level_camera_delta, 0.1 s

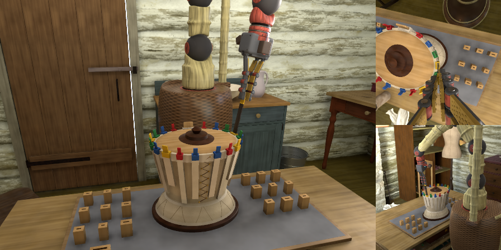R 178 164 802, -19 98 -8, 85 20 48, 2. Base. Camera 551, 0 32 95, 100 0 0

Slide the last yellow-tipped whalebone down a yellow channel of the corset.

R494526498500500500498 B500500500
